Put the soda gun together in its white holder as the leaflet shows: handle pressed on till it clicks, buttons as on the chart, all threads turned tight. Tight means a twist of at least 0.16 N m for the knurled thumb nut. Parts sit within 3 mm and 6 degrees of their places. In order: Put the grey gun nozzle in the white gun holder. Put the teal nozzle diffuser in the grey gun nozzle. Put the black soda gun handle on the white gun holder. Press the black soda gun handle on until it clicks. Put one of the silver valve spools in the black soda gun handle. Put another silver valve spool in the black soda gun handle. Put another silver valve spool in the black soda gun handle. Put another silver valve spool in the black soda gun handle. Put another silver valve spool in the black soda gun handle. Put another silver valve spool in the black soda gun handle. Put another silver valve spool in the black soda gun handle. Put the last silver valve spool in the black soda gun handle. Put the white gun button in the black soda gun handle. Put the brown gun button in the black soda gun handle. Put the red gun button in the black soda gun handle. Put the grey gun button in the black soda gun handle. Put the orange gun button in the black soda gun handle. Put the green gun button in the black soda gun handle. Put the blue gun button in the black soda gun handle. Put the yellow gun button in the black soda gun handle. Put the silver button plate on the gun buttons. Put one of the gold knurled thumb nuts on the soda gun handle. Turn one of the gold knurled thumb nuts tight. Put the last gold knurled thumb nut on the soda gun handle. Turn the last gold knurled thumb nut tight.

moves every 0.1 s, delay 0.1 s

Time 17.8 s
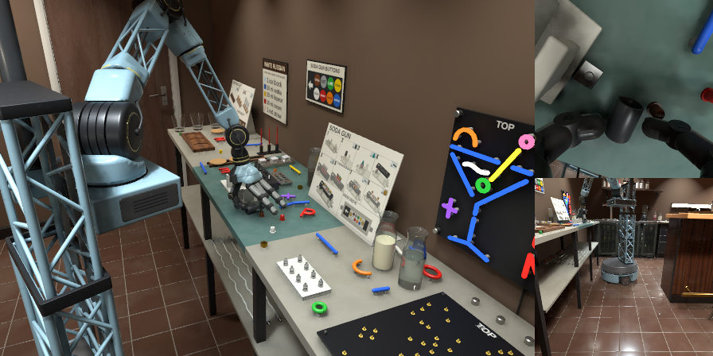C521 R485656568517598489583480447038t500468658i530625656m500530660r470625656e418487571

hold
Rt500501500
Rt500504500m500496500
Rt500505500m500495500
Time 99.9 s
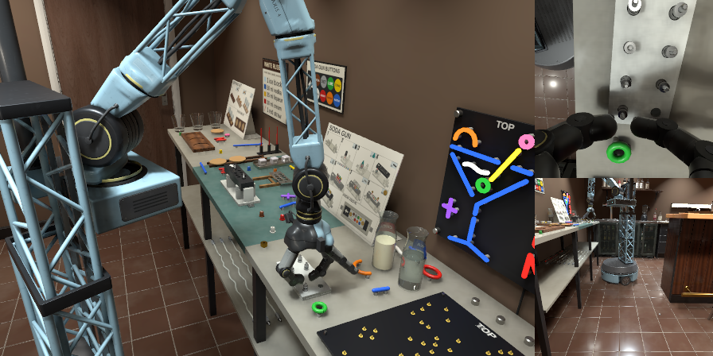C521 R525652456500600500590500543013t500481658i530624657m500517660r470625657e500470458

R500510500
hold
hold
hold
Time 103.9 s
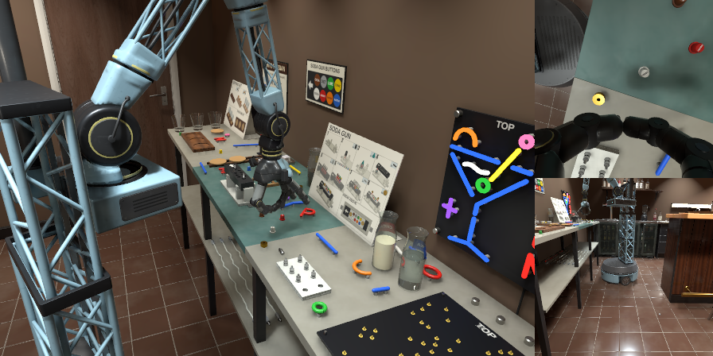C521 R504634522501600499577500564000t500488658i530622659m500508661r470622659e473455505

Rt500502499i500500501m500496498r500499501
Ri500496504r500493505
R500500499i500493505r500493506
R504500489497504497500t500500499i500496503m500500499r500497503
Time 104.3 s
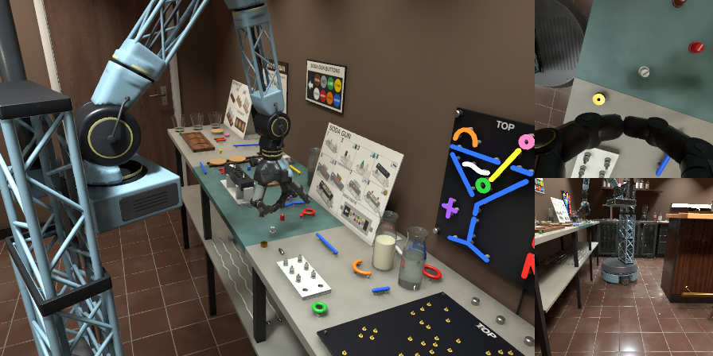C521 R504634522501600500577500564000t500488658i530620661m500508660r470618662e473455504

R508500478495508493500t500495499i500502498m500506499r500503498
R508502476493509491500t500491500i500506495m500511500r500506495
R508503477493509491500t500491500i500506495m500510500
R508505480493509492500r500505496
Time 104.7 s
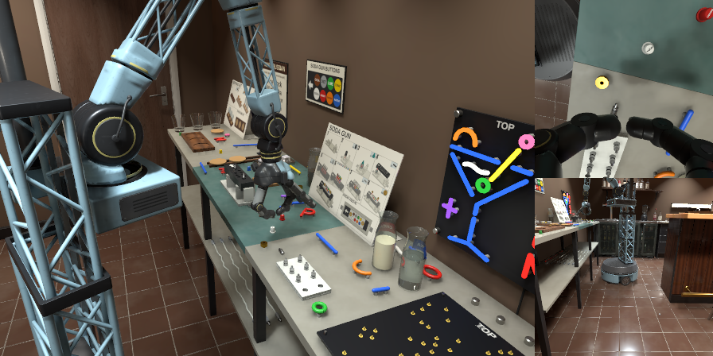C521 R507635512510599492584496555012t500481658i530623658m500517660r470622659e468455514

R507505482493509492500
R506514483492509492500
R506526484491509492500
R505533488493507494500
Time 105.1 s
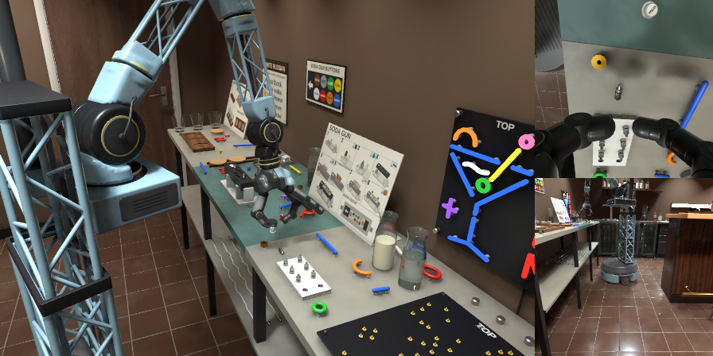C521 R510640505518596480590492544017t500479658i530625657m500519660r470625657e464464532

R503531493
R501521496
hold
hold
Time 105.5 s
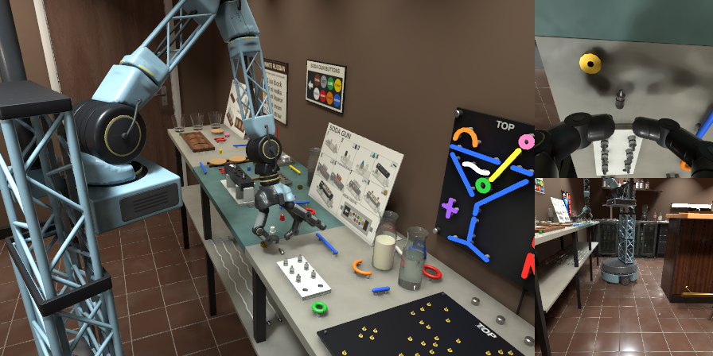C521 R511649503520595477591491541017t500478658i530625657m500519660r470625657e468474541

hold
hold
hold
R500506501495502500500
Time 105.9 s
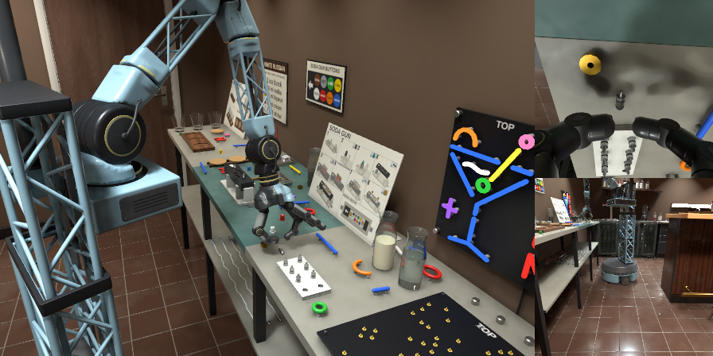C521 R511649503520595477590491542017t500478658i530625657m500519660r470625657e468474541

R499513502490503500500
R499517505488503500500
R499517504489503500500e480536542
R500516500493502500500e491528527
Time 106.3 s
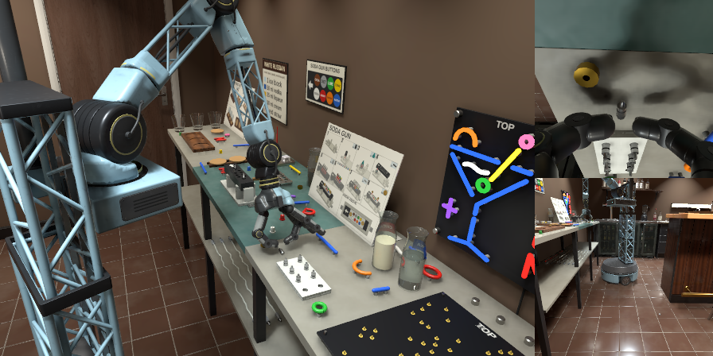C521 R511655504519591463592496538017t500478658i530625657m500519660r470625657e460486557

R500514499e500519514
R500509500e502510506
Re501503502
Ri500498502
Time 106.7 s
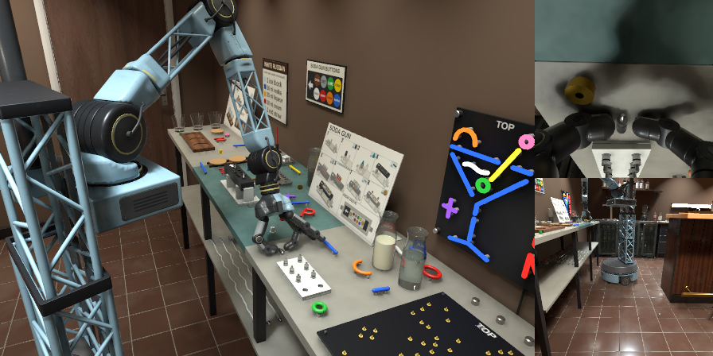C521 R511659504519590461593496538017t500479658i530626655m500519660r470625657e460491561

hold
Rt500503500m500498500
Rt500505500m500495500
hold
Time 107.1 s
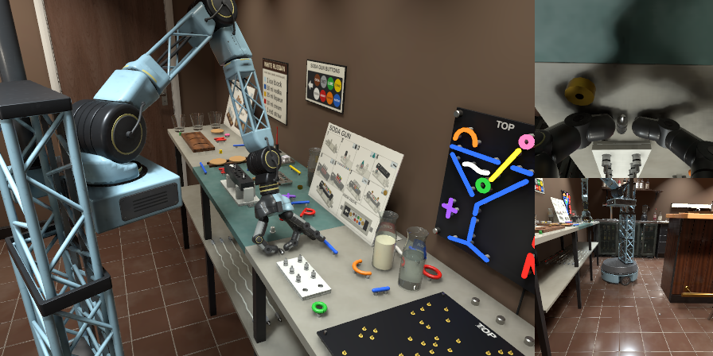C521 R511659504520590461593496538014t500480657i530626656m500517660r470625657e460491561

Rt500504500m500495500
Rt500503500m500495500
Rt500503500m500495500
Rt500499500m500499499
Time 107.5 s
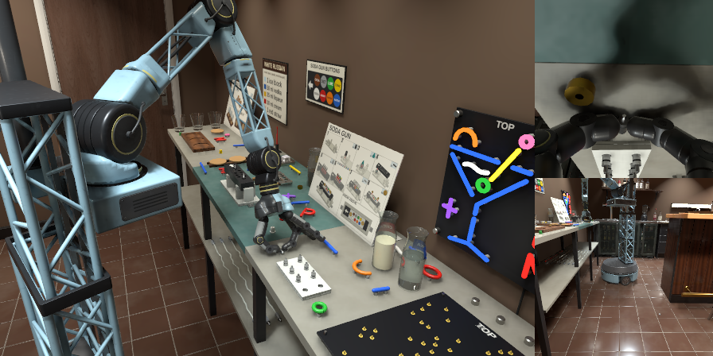C521 R511659504520590461593496538005t500484658i530626656m500513661r470625657e460491561

Rt500501499i500495504m500497498r500497503
Ri500493506m500496497r500493506
Rt500503499i500493506m500495498r500493506
Ri500493506r500492506
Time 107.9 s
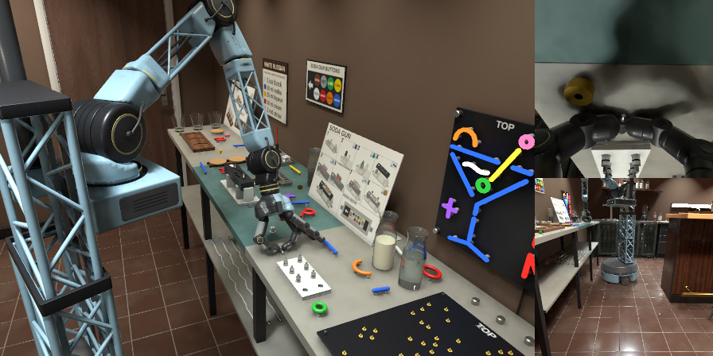C521 R511659504520590461593496538005t500483658i530625657m500512659r470620661e460491561

Ri500493506r500492506
Rt500504498i500493506m500495498r500492506
R499500499r500492505
R499495499i500493506r500492505
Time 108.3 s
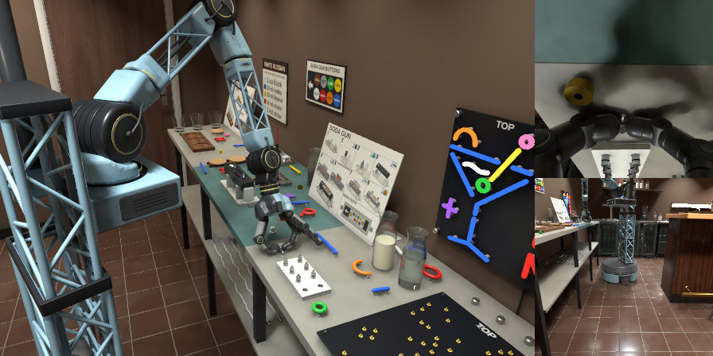C521 R511658504520590461592496538004t500484658i530624658m500512660r470609669e460491561

R499488499i500493506r500492505
R499480499i500492506m500494497r500492505
R500477500t500503498i500492506m500496498r500495503
R500484500t500502499i500492506m500497499r500500499
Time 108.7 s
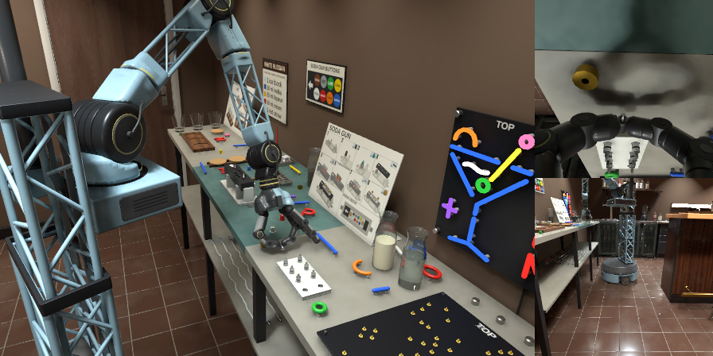C521 R511651504519590461592497538004t500484658i530615665m500512660r470601674e457485558

Ri500492505r500504497
Ri500496503r500507496
Ri500499501r500506496
R500498500
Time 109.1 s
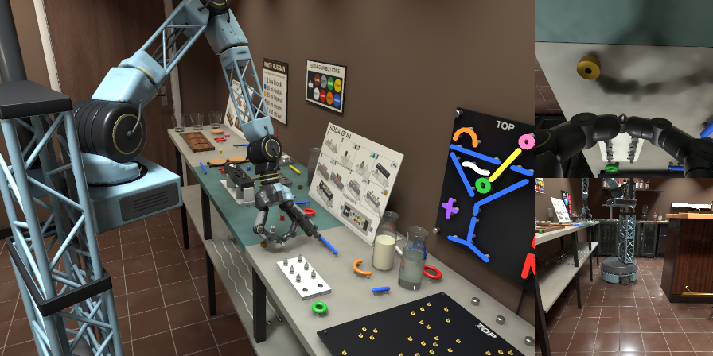C521 R511650504519590461592497538004t500484658i530609669m500512660r470607670e456483557

R498487505501500500500i500501499r500503498
R496477512503499501500i500502498
R491473524507497503500
R487477535512495506500i500501499
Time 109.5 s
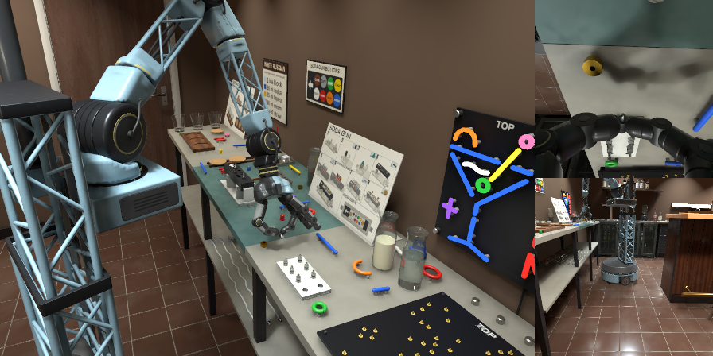C521 R509643509518592465592497540004t500484658i530610668m500512660r470610668e452474551

R485483542515495508500
R484488544516494508500t500503499i500497502m500496498r500498501e518467447
R486491541516494508500t500503498i500495503r500496503e520476452
R487492538516495508500i500493504m500495497r500493504e523482454
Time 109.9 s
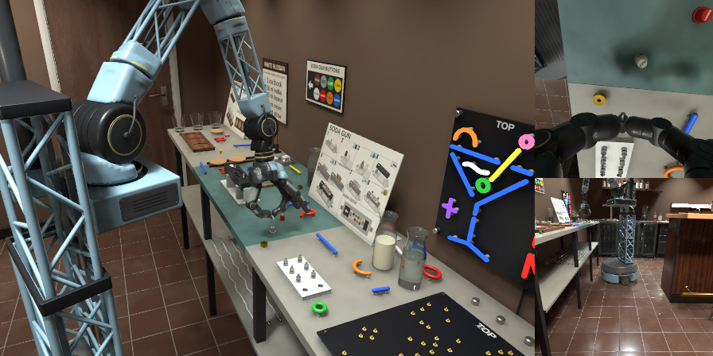C521 R502637527510598486588498547004t500484658i530608669m500512660r470608669e457460532

R489493533515495509500t500504498i500492505m500494497r500492505e527486455
R490493530514495509500i500492504r500493504e528491457
R491494529514496508500i500492504r500493503e529494459
R490494528514496508500e530498461
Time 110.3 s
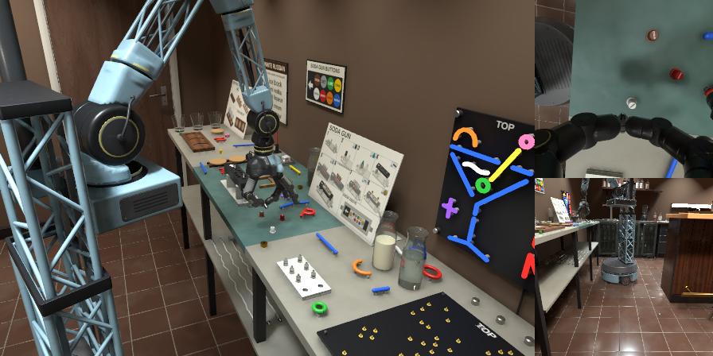C521 R497635540500600505585498552004t500484658i530599674m500512660r470600674e466456517

R490494528514495509500i500496502r500496502e531501462
R491494529514495510500e531505464
R490494532515495510500e532509467
R489494535516495511500e535513468
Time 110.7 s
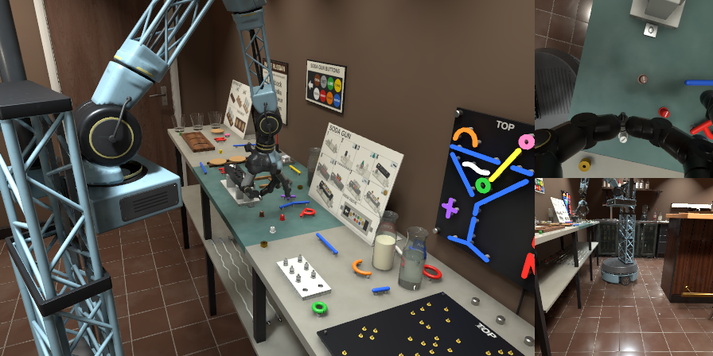C521 R492632552487597522582498558004t500484658i530595676m500512660r470596676e476457505

R488494536517494512500e540518467
R488494537517494513500
R488493538517494513500
R488493539517494514500
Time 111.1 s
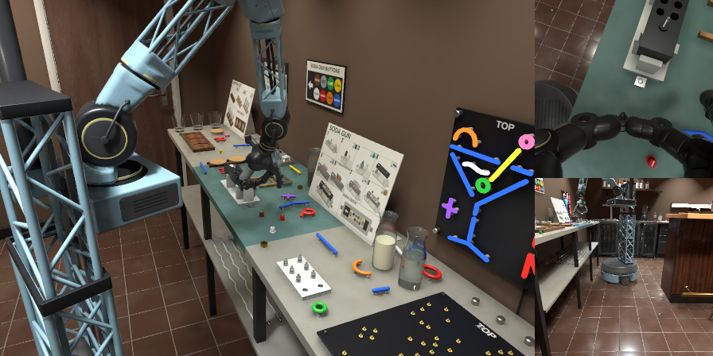C521 R487630568469587539576499564004t500484658i530595676m500512660r470596676e490465496

R487493540517494514500
R487494541516494514500
R486494543515494515500
R485493545515494515500
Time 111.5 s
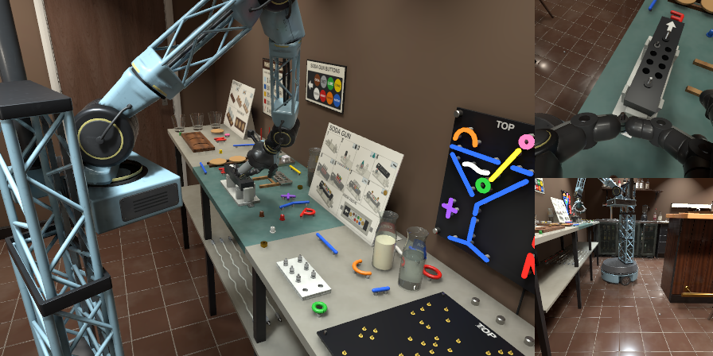C521 R480627585449569551570499571004t500484658i530595676m500512660r470596676e505479492

R485494547515494515500e531546507
R485496547514495514500e528549512
R485504544511496513500
R487512536509497510500
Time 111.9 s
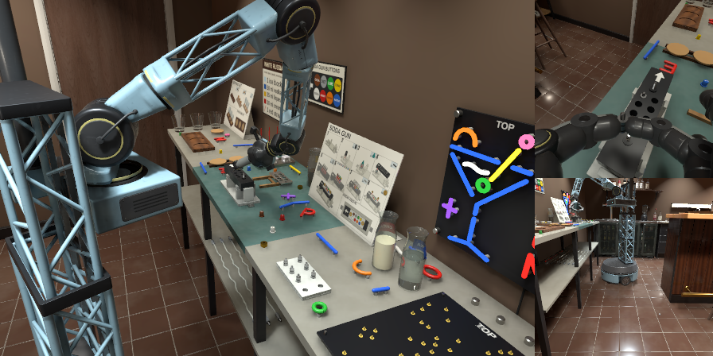C521 R474625603433549556564499577004t500484658i530595676m500512660r470596676e515497497

R491519524506498506500
R495521513
R498515505
Rm500495497
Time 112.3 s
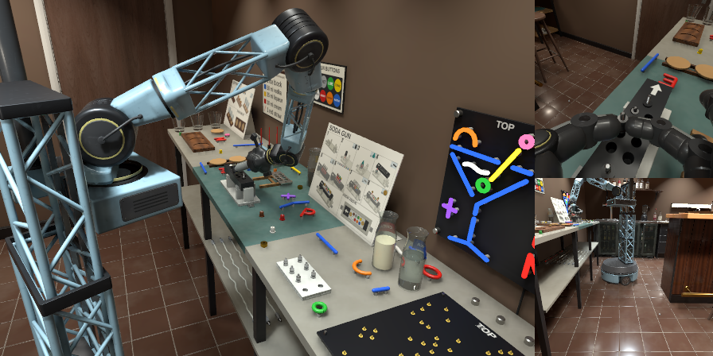C521 R471632610430542557563499578004t500484658i530595676m500512660r470596676e520509502

Rt500502499i500504498m500497499r500504498
Ri500509496r500508496
Ri500511494r500510494
R499502500501500501500i500509495r500509495
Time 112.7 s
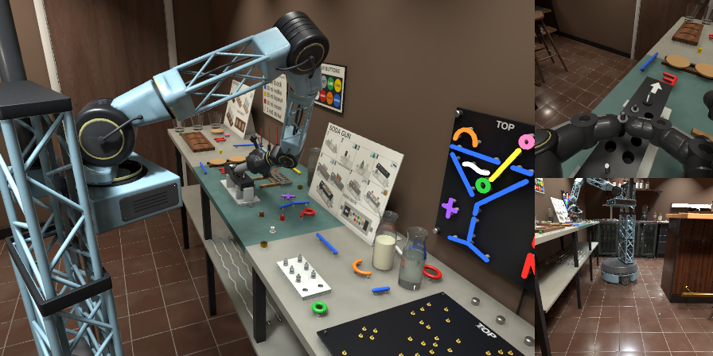C521 R471632610430542558563499578004t500484658i530603673m500512661r470602673e520510502

R498504500502500503500i500506496m500497498r500507496
R498506500
R498505501
R498504501i500502499r500502499
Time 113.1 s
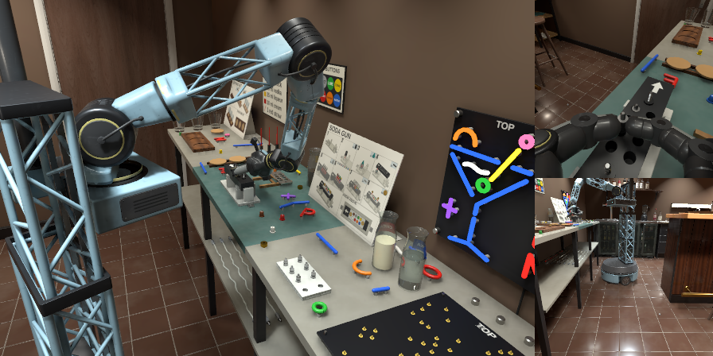C521 R470634610429539558563499578004t500484658i530608669m500512660r470609669e522514501

R499504500
R500505499
R500504500
R499504500
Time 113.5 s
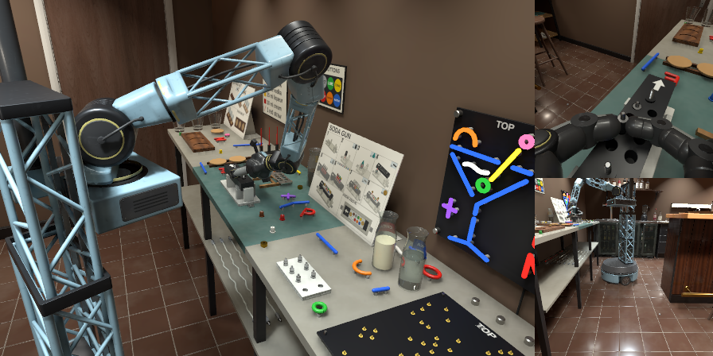C521 R470636610429539558563499578004t500484658i530610668m500512660r470611668e522515501

R500504500
R500504500
R500504500
R500503500
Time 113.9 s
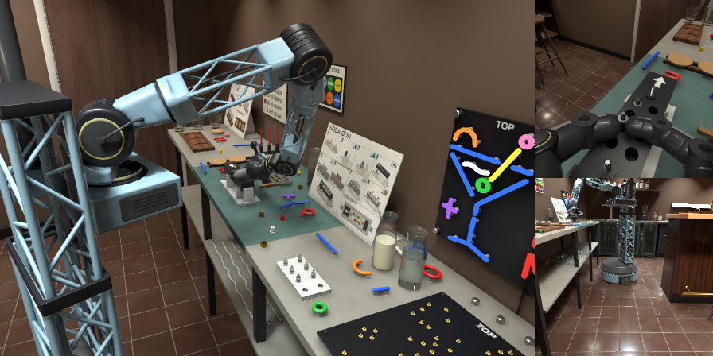C521 R470637610429539558563499578004t500484658i530610668m500512660r470611668e522517502

hold
R500500500
hold
Ri500498501m500496498r500499500
hold
Rr500498501
hold
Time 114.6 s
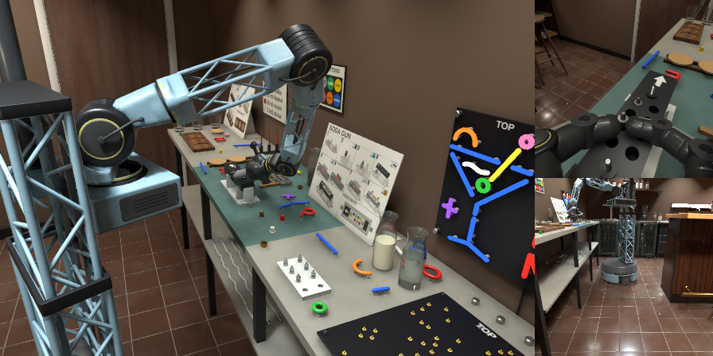C521 R470638610429539558563499578004t500484658i530608669m500512660r470608669e522517502

Rm500497498
Rt500501500m500499500
Rt500499500m500501500r500501499
hold
Rt500498500m500502500
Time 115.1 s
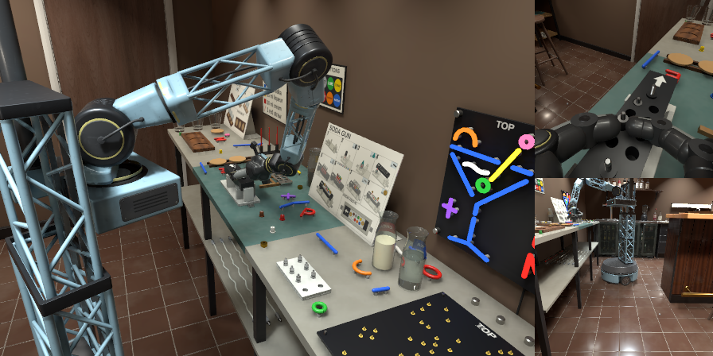C521 R470638610429539558563499578005t500484658i530608669m500512661r470609669e522517502

Rt500498500
Rt500496500m500504500
Rt500495500
Rt500495500
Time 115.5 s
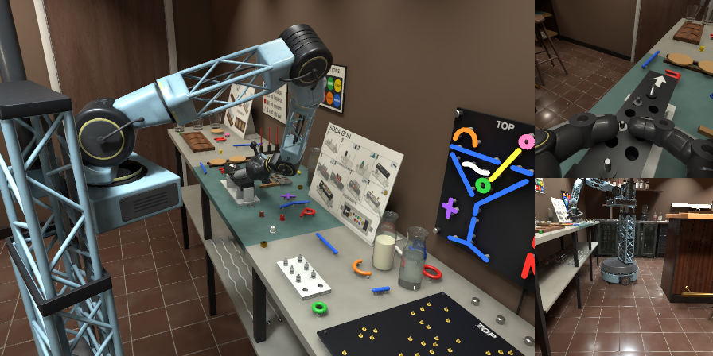C521 R470638611429539558563499578011t500481657i530608669m500516661r470609668e522517502

Rt500495501
hold
hold
hold
R502488495
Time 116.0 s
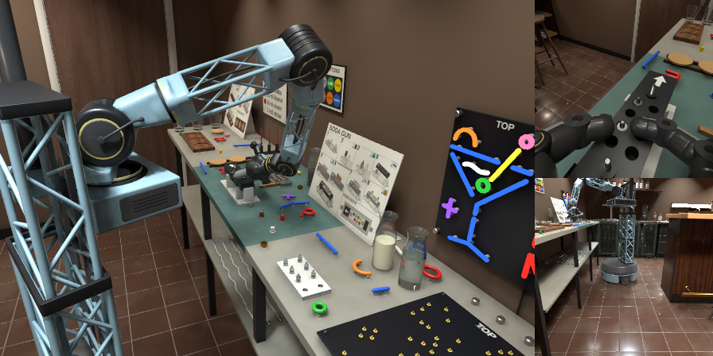C521 R470638610429539558563499578016t500478658i530608669m500517661r470609668e522517502

R505477489499500499500t500499501
R510475476498500497500t500502500i500506496m500501500r500505497
R514484464496500495500t500503500i500511493r500510493
R520494451494499493500i500512492r500511492
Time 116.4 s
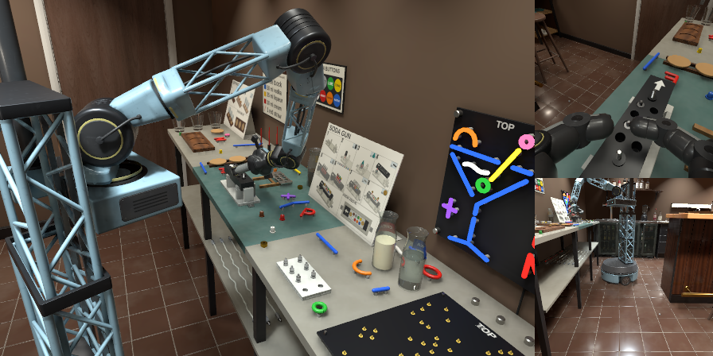C521 R474630602431544557563499577016t500478658i530614666m500517661r470614666e520505495

R524501443492499492500t500502500i500510493r500510493
R526505439491498490500i500505495r500506495e483462484
R527506437490498489500i500504497r500504497e480462488
R527506437489498488500i500504496r500502498e478462490
